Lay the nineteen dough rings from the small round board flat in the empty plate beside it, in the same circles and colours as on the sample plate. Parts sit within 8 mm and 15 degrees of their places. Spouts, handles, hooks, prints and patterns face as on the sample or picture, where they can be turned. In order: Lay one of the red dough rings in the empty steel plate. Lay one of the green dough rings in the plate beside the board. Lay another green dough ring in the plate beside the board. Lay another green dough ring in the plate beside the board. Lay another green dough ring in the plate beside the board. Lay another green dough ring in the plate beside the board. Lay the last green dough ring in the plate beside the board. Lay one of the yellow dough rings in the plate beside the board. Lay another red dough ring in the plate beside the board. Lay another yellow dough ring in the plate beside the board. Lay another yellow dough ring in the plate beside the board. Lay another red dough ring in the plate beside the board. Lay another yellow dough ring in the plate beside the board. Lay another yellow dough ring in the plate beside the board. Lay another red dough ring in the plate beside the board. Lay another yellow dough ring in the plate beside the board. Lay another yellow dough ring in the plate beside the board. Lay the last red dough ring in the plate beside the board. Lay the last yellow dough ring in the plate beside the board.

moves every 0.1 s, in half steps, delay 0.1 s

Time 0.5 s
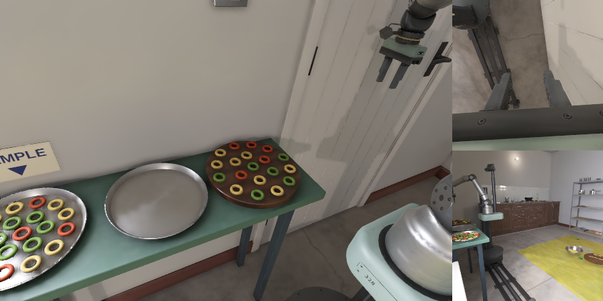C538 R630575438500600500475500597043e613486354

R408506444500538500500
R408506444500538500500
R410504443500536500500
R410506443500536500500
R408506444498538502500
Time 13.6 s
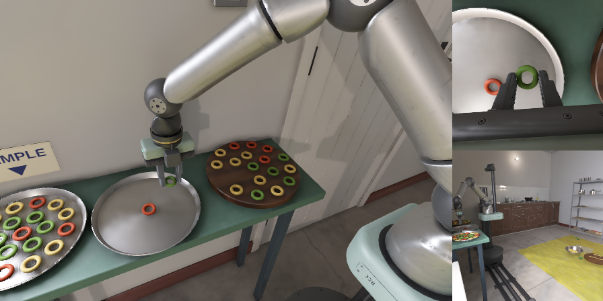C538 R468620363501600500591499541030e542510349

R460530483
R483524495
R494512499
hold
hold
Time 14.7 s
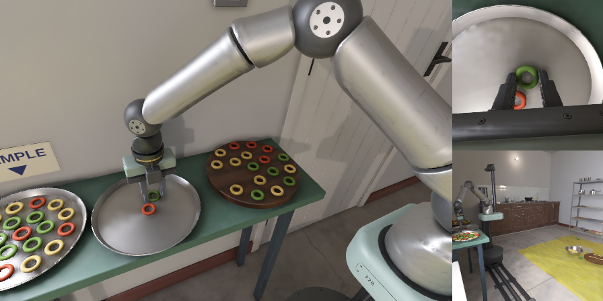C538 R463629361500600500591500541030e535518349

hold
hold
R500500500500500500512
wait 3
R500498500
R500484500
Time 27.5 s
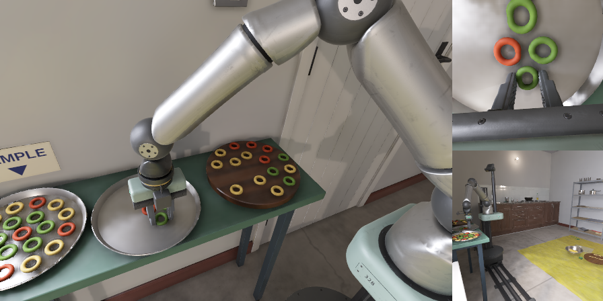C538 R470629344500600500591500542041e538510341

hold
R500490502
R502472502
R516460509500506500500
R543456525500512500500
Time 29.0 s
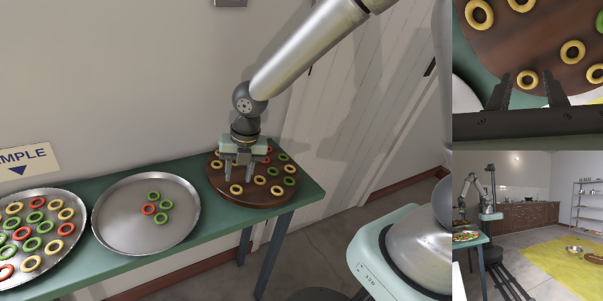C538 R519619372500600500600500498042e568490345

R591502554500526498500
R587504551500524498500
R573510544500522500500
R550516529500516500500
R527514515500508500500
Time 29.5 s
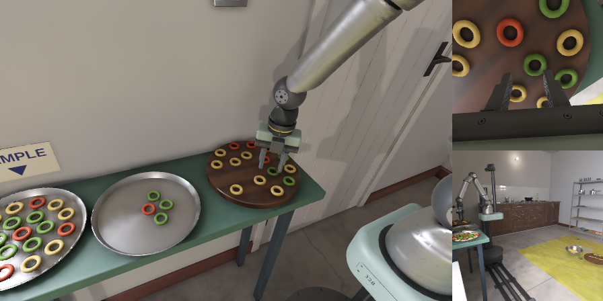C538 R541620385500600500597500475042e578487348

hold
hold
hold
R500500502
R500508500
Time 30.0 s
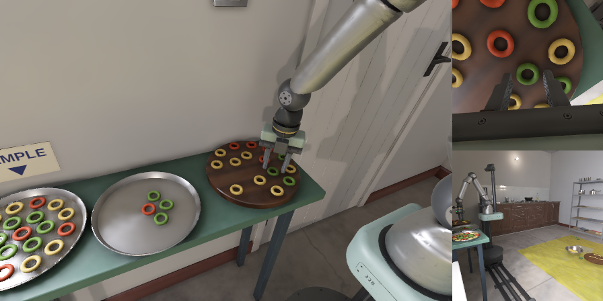C538 R544622386500600500596500473042e579488349

R500520498
R500520498
R500510500
hold
hold
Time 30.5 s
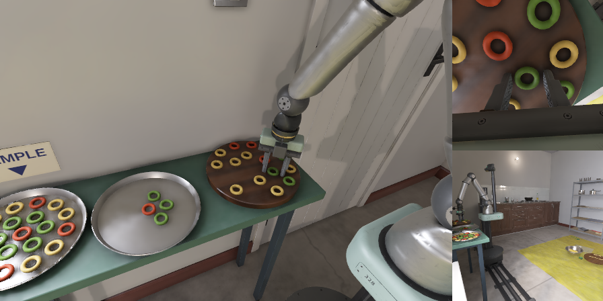C538 R544625386500600500596500473042e577489352

R498500500500500500488
hold
R500500500
hold
R500490498
R495474497
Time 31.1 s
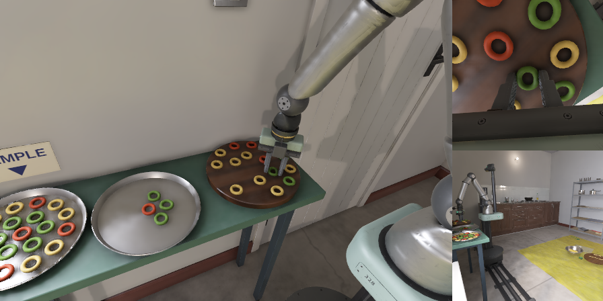C538 R544625386500600500596500473030e577489352

R477468486500502500500
R448472471500504500500
R423482459500504500500e476500480
R412492451500504500500e465508486
R407498448500506500500e455512488
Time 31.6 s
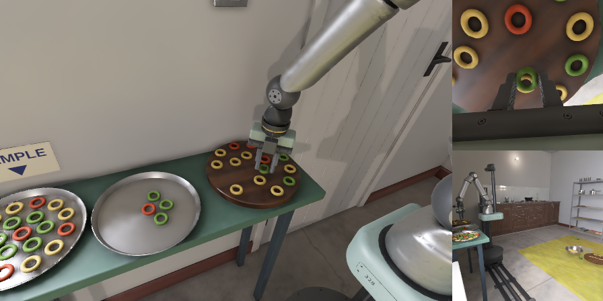C538 R533618380500600500596500471030e576487346

R405500446500506500500e453514486
R407500446500506500500
R407500448
R405500448500504500500
R405500448500506500500
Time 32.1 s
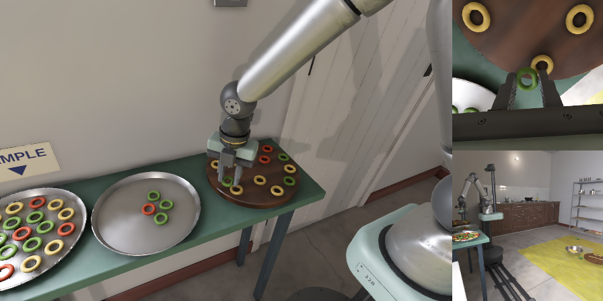C538 R507618365500600500594500466030e562492341

R407500446500506502500
R407500448498506502500e451530487
R407500448498506500500e449534487
R407502448500506500500e446538481
R409508448500504502500
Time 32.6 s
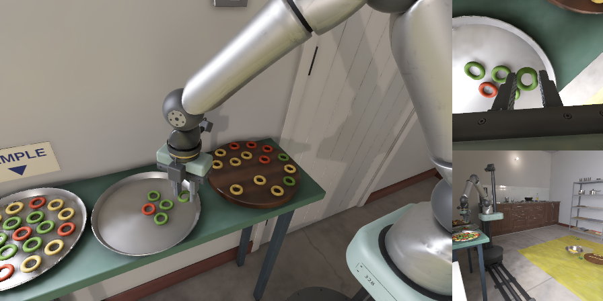C538 R481618351501600500592499461030e547500336

R414516453500504502500
R432524464500504500500
R459530477500504500500
R482526491
hold
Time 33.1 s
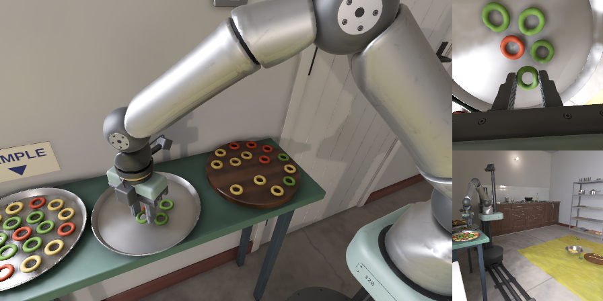C538 R461623340501600500590499457030e534511331

hold
hold
R500500500
R500502500
R500516500
R500530500
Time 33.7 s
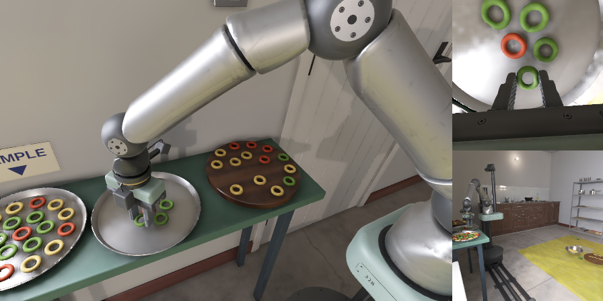C538 R460625340500600500590500457030e532513331

R498524500
hold
hold
hold
R500500500500500500512
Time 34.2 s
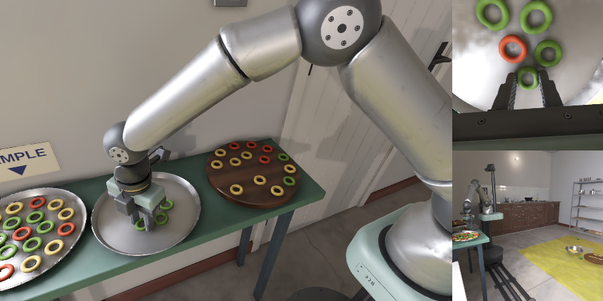C538 R460629340500600500590500457030e531515331

hold
hold
hold
R500496500
R502482500
R506468501500498500500
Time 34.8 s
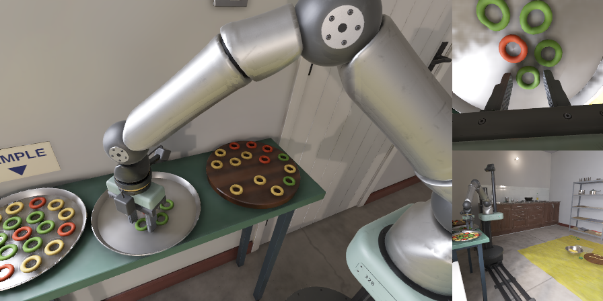C538 R460627340500600500590500457042e532514331

R528458511500490500500
R553458523500480500500e549452522
R575470531500470500500
R588488537500466500500
R594496538500466500500
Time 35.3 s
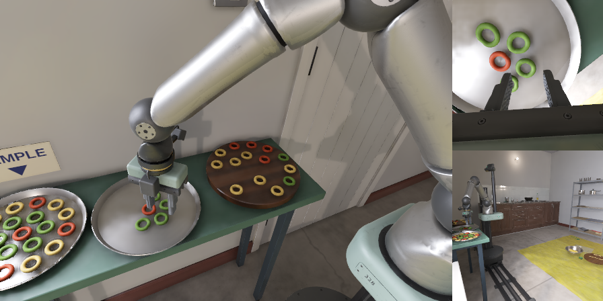C538 R476619346500600500597500477042e545502336

R594498538500466500500
R594500538500466498500
R594500536500466498500
R594500538500466500500e559474524
R594500538500466500500e559476524
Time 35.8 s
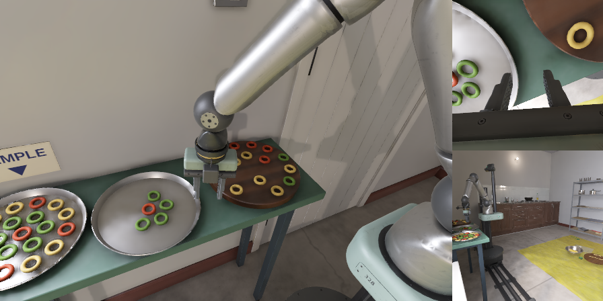C538 R502619356499600500600501510042e561492341

R594500538500466498500e556478518
R594500538500466498500
R594500538500466500500
R594500538500466500500
R594502538500464498500
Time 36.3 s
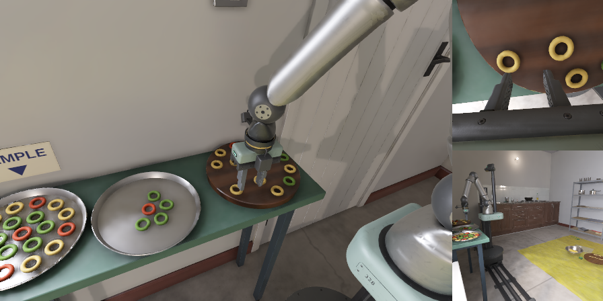C538 R526619365499600500592501539042e574487344

R592502538502464498500
R588504537502466500500
R583506532500468500500
R562512525500474498500
R537516515500482498500
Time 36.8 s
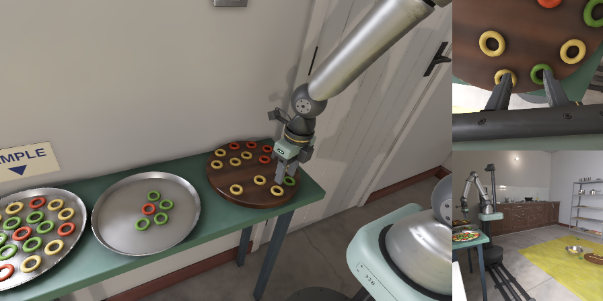C538 R550620375499600500576501566042e587484345

R518512507
hold
hold
hold
R500510500e500506512
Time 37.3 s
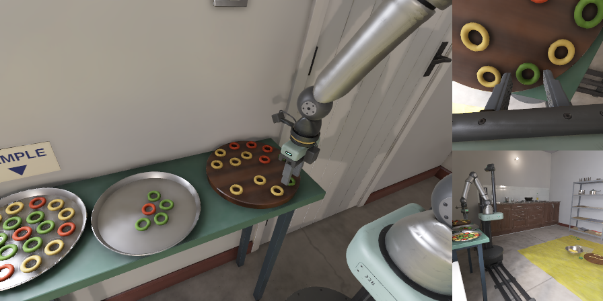C538 R554622376500600500572500570042e589485348

R500522502
R500518502
hold
hold
hold
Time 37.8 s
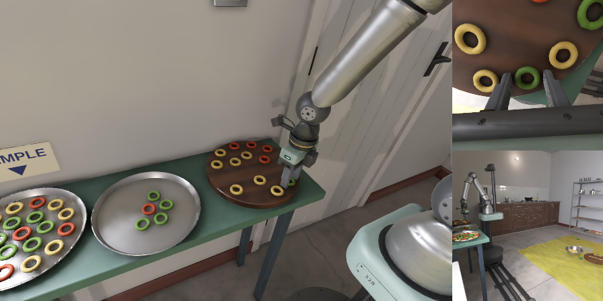C538 R554625376500600500572500570042e588486351

R498500500500500500488
hold
R500500500
hold
R500496500
R496482499
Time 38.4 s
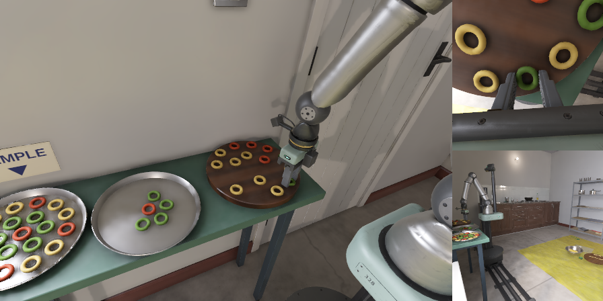C538 R553625377500600500572500570030e588486351

R489470496500498500500
R461470487500496500500
R429476478500492500500
R407486472500490500500
R401496469500488500500
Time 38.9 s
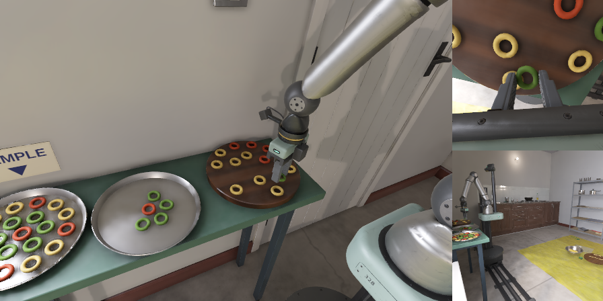C538 R542618373500600500569500573030e587485346

R397500468500488500500
R397500468500488500500e450522515
R399500468500486502500e450524517
R399500468500488502500
R397500468500488500500
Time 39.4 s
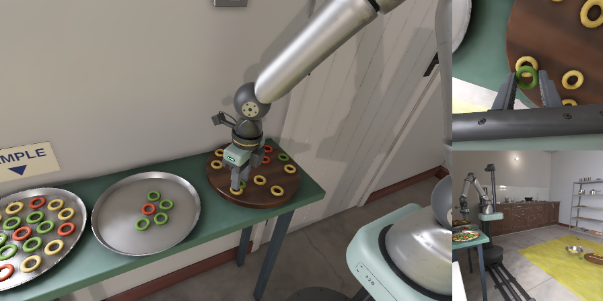C538 R514618364500600500559500581030e573490349

R399500470500488500500
R399500470500488502500
R399500468500488502500
R397502468500488500500e440544507
R397500468500488500500
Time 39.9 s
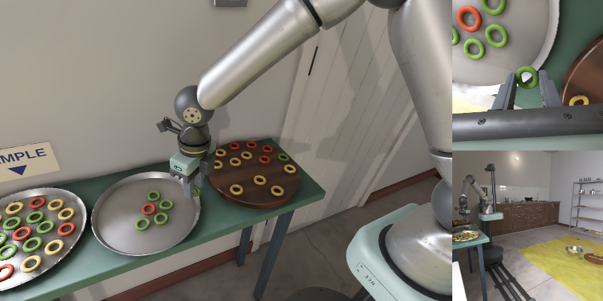C538 R485618356500600500550499587030e556499350

R399502470498488500500
R400504467498486502500
R405512471500486502500
R414518475500488502500
R440528483500492502500
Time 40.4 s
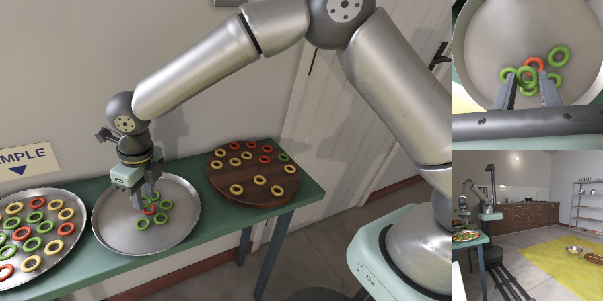C538 R456620347500600500538500593030e535517348

R470530491500494500500
R489518496
R496506501
hold
hold
hold
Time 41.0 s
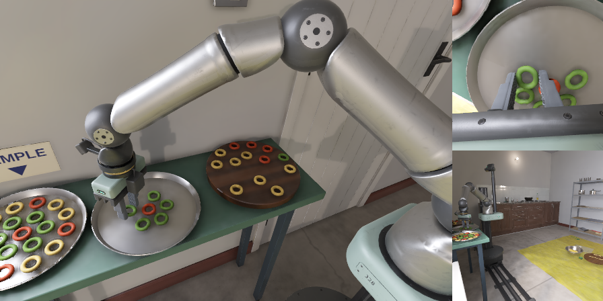C538 R451624346500600500535500594030e531522347

hold
R502518502
R502532502
R500524500
hold
hold
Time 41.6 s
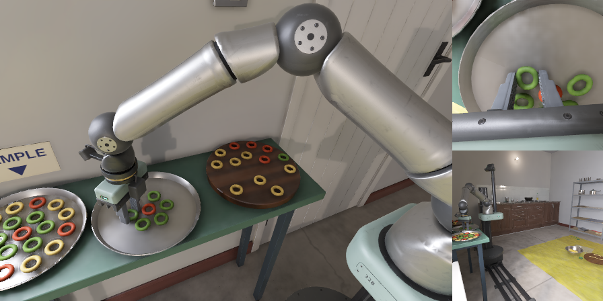C538 R452629346500600500535500594030e530524348

R500500500500500500512
hold
hold
hold
R500496500
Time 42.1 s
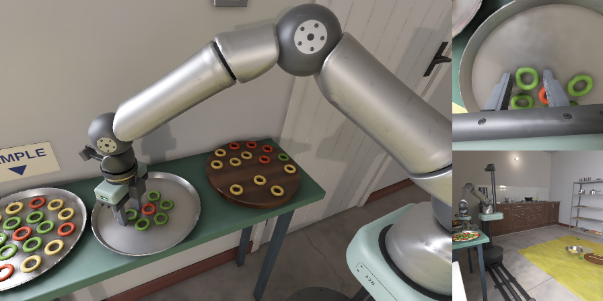C538 R452629346500600500535500594042e529524348

R500482500e509492504
R507466503e515482505
R530458517500502500500e532462510
R554458531500504500500e548446516
R575472545500506500500e559442520
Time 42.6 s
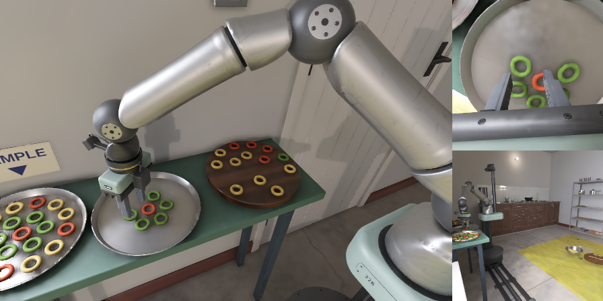C538 R456621348500600500536500593042e533520349

R587488551500506500500e561448523
R593496552500506500500e563454523
R593498552500506500500e560458519
R593500554500508498500e558462518
R591500554500508498500e558468516
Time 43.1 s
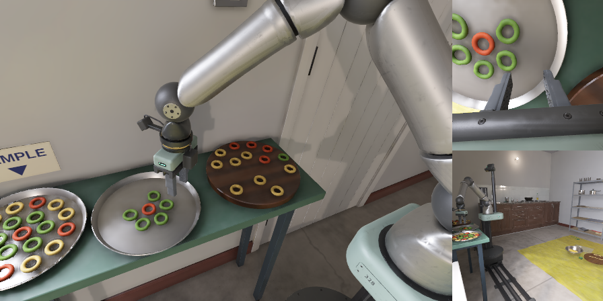C538 R481619362499600500542500591042e550505355

R591500552500506500500e559470513
R591500552500506500500e557472512
R591500552500506498500e557474510
R593500552500506498500e554478508
R593500554500508500500e554480508
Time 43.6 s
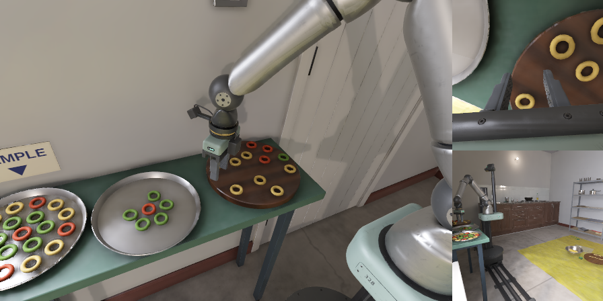C538 R509619378500600500548500588042e570496359

R591500554500508500500e554482506
R591500552500506500500e552486507
R593500552500506498500e550488507
R593500554502506498500e550490505
R591502552502508500500e548492507
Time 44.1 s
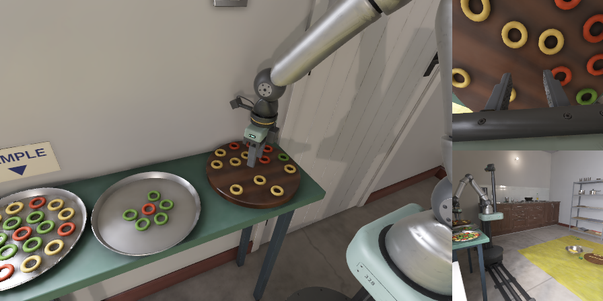C538 R532619392500600500553500585042e582492360

R589504551500508500500
R580506546500506500500
R559512534500504498500
R537516522
R516512511500502500500
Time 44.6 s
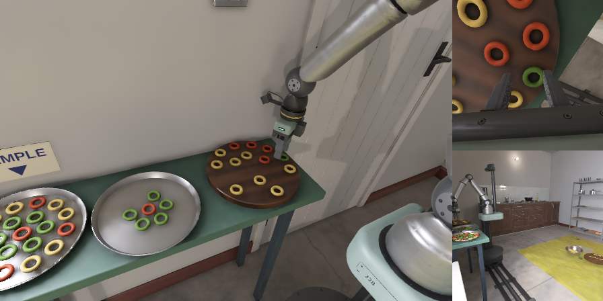C538 R552621403500600500558500582042e593491363

hold
hold
hold
R500512500
R500522498
R500516498
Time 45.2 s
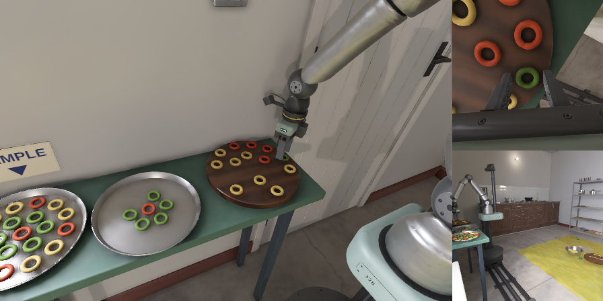C538 R554624404500600500558500581042e592493365

hold
R500500500
hold
R500500500500500500489
hold
hold
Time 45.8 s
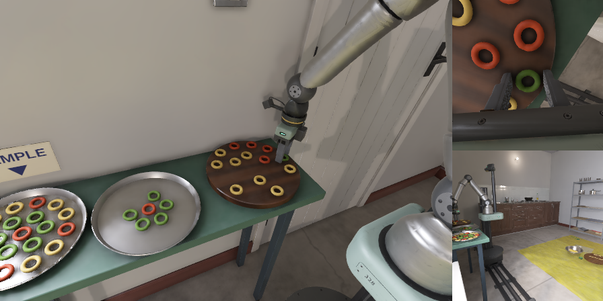C538 R554625404500600500558500581038e592493366

R500500500500500500497
hold
hold
R500498500
R498484498
R489470496
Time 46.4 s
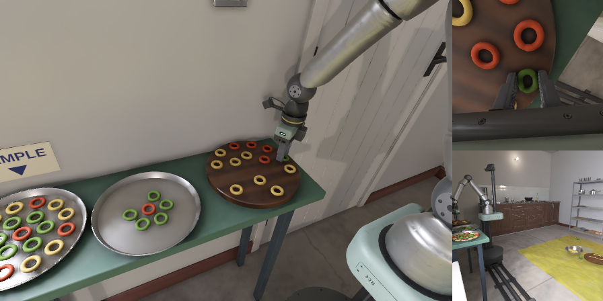C538 R554625404500600500558500581029e592493366

R465468484500500500503
R436476471
R418486462
R411496457e458508495
R409500458e455512500
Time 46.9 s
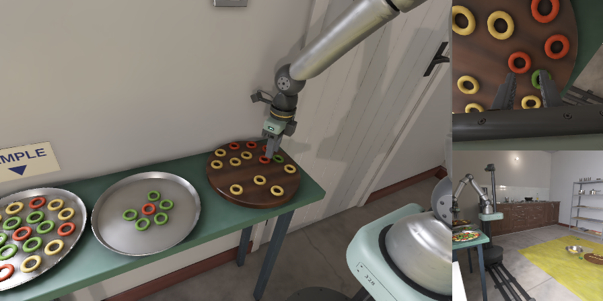C538 R541618398500600500558500581032e587491360

R407500458e451512499
R407500456e449514497
R409500456e449516497
R407500458e446520496
R407500458e446522494
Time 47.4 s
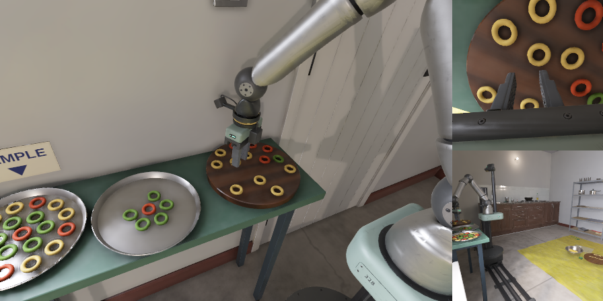C538 R513618385500600500558500581032e571496360

R409500458e446524494
R409500458e444526494
R407500458e444528492
R407500458e443532488
R409500458e443534486
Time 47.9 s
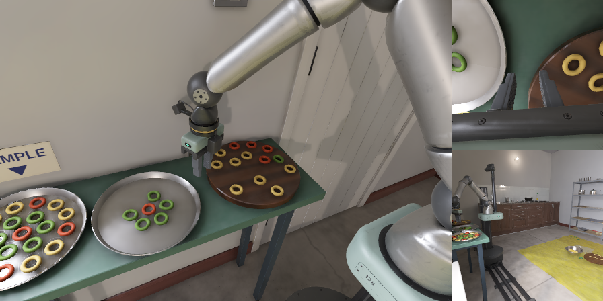C538 R490618375500600500558500581032e558502358

R409500458e443538486
R409502458e440542485
R409506458e440546483
R414512461e440552481
R422520465e446554481
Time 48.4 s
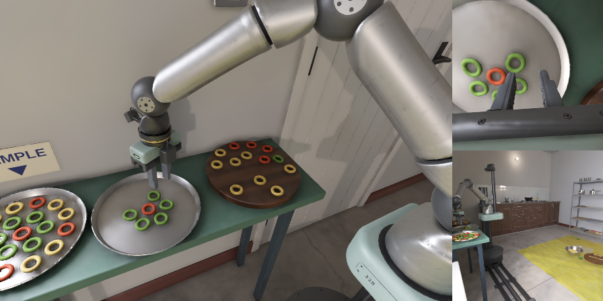C538 R462619362500600500558500581032e538517353

R449526475
R473530487
R489518496
hold
hold
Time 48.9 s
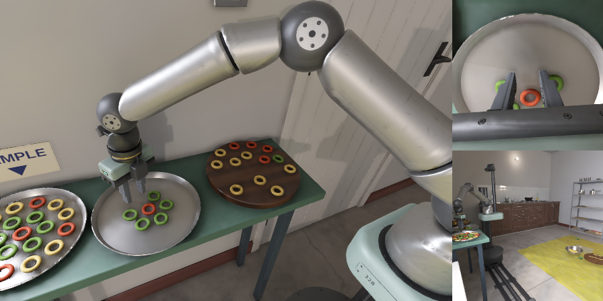C538 R452625357500600500558500581032e531524351

hold
R509488504500500500511
R522474510
R549472524
R573480533
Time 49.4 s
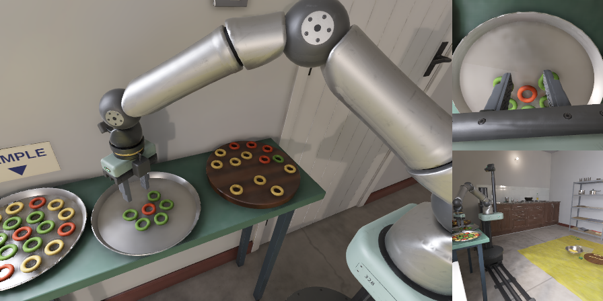C538 R454622358500600500558500581043e534521351

R589488543
R595496543e566452525
R600500545e566456525
R600500545e564458519
R598500545
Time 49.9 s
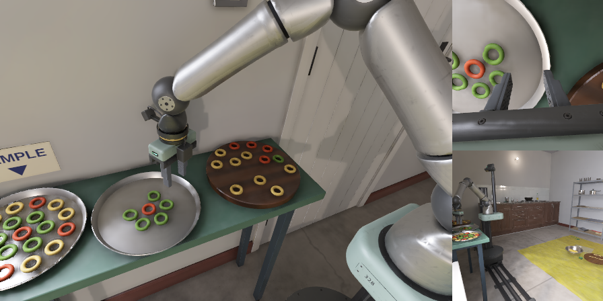C538 R478619369500600500558500581043e550507357

R600500545
R600500545
R600500545
R598500547
R598500547e561480509
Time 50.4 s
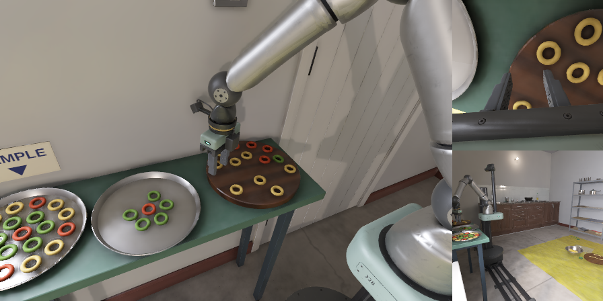C538 R508619383500600500558500581043e570496359

R600500545e561482509
R598500545e558484506
R598500545e554486504
R598500547e554488504
R595502543
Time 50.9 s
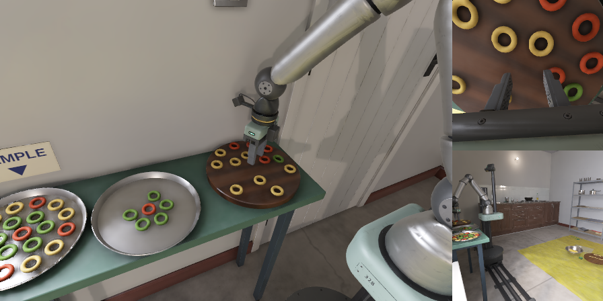C538 R536619395500600500558500581043e587492361

R586508539
R562512529
R540516517
R518512509
hold
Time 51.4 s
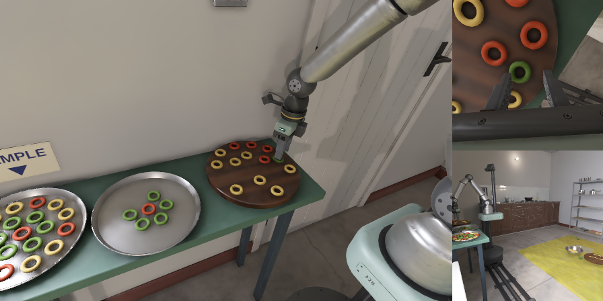C538 R553621403500600500558500581043e593492363

hold
R500498500
R500498500500498500500
R491496496500486500500
R482496491500472500500
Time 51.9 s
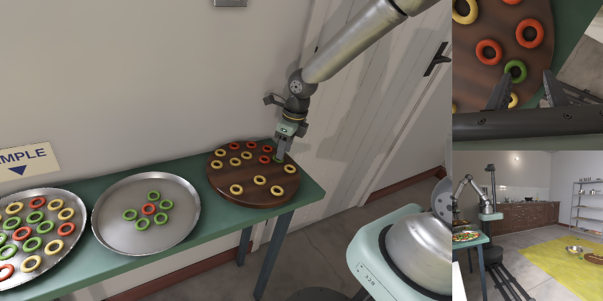C538 R553621403500600500555500584043e593492363

R478500490500466500500
R478504492500468500500
R487504494500482500500
R495500497500494500500
hold
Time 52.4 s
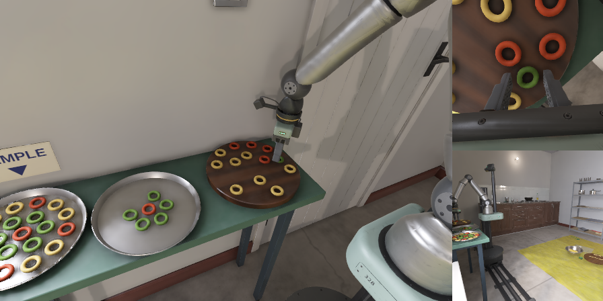C538 R549622401500600500536500593043e592493364

R500500500
R500504500
R500514500
R500522500
R500516500
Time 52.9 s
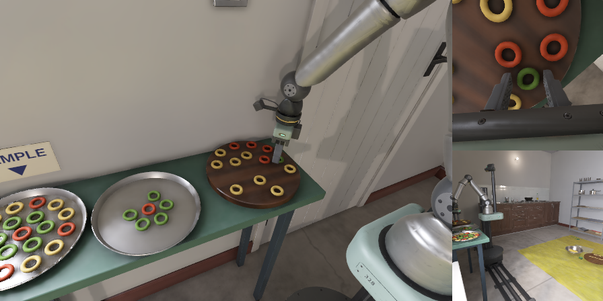C538 R549624401500600500535500594043e592493365

hold
hold
hold
R500500500500500500487
hold
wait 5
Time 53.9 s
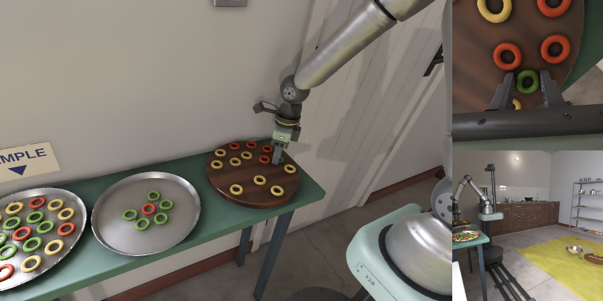C538 R549625401500600500535500594030e591494366

hold
R498490500
R496474499e512490488
R476468490e503488483
R445472476500504500500e481492483
R420482462500506500500e463498486
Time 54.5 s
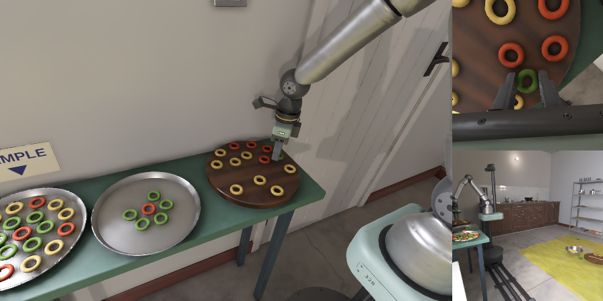C538 R547620401500600500536500593030e592492364

R409492458500506500500e452506491
R403498457500506500500e444512496
R400500455500508500500e442514496
R402500455500508500500e442516496
R402500455500508500500
